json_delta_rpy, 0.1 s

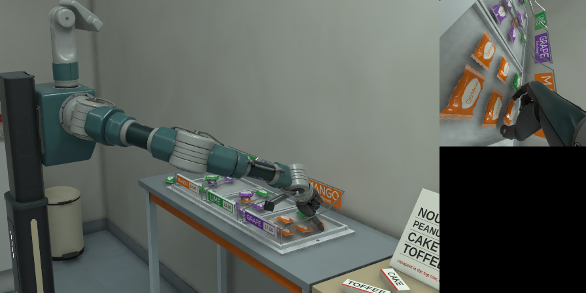R 637 -460 20, 51 -23 -83, 39 92 -1, 39, tips 15 9 125, 15 83 125, 6 44 67, -10 41 59, -21 41 54. Base. Camera -482 -1747 713, 50 82 -26, 85 -52 -1

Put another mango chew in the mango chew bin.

{"arm": {"position": {"x": -0.3, "y": 0.1, "z": -0.2}, "grip": 0.44, "thumb": {"thumb_x": 0.0, "thumb_y": -1.7, "thumb_z": 0.0}, "index": {"index_x": -0.1, "index_y": 1.8, "index_z": 0.0}}}
